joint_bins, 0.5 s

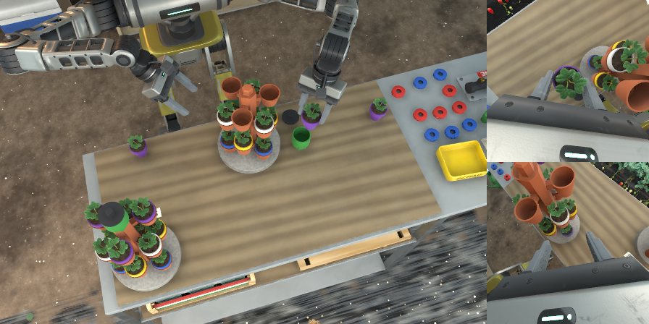R joints 121 48 -96 121 -74 56 16, 403 -46 296, 33 55 -77, 86 -50 0, 67. L joints 95 52 -70 85 -85 95 -10, 524 264 263, 23 -24 -94, -71 -71 1, 53. Torso joints 364. Base. Camera 1114 -66 1325, -43 10 -90, 27 96 -3

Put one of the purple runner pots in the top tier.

111 187 100 155 115 157 84 166 162 69 131 108 134 150 174 112 128 128 128 128
